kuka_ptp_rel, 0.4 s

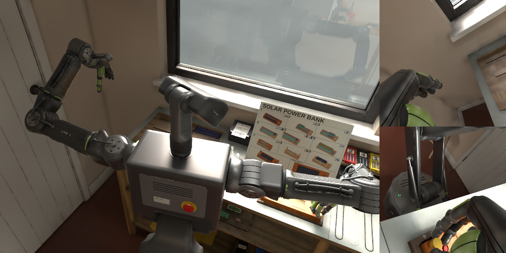R joints 18 96 -50 81 -50 88 41, 225 -531 49, -2 3 -100, -42 91 3, 11, tips 15 33 125, 25 59 126, 6 58 125, -10 40 66, -21 39 60. L joints 111 83 -68 102 89 -96 18, 401 445 395, 0 0 -100, -100 0 0, 96, tips 15 12 123, 21 -106 124, 4 -106 125, -13 -107 122, -28 -104 102. Torso joints 388. Base. Camera -556 -154 1006, 77 17 -62, 24 -97 3

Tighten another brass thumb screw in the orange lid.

R: PTP_REL {A1 -1.50, A2 4.82, A3 -6.22, A4 0.87, A5 13.33, A6 -10.31, A7 5.43}
R: GRIP(6.7)
R: SET_thumb({thumb_x 0.0, thumb_y 1.8, thumb_z -0.9})
R: SET_index({index_x -0.3, index_y 0.2, index_z -0.8})
R: SET_middle({middle_x 0.0, middle_y -4.0, middle_z -0.8})
